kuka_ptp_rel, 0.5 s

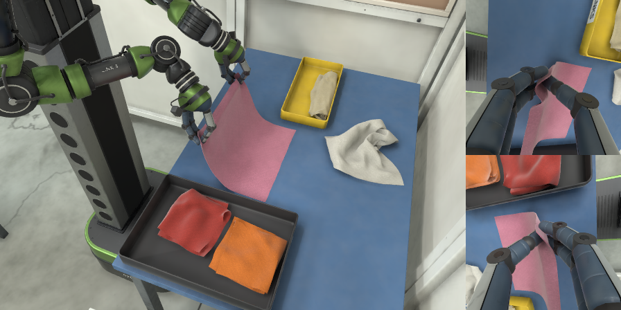R joints -51 -20 111 -50 -71 -120, 345 -80 164, 19 -22 -96, -98 6 -20, 0, tips 0 -6 145, 12 3 146, -12 4 148. L joints -29 -31 117 -45 -54 -131, 346 191 164, 17 21 -96, 97 13 20, 0, tips 0 5 146, 12 -2 147, -12 -3 147. Torso joints 823. Base. Camera 687 -691 892, -25 61 -75, 93 38 0

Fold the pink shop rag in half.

R: PTP_REL {A1 -1.53, A2 -0.65, A3 -0.17, A4 0.21, A5 -1.14, A6 1.75}
R: GRIP(0.4)
L: PTP_REL {A1 -1.22, A2 -0.92, A3 -0.23, A4 -0.33, A5 -0.48, A6 1.42}
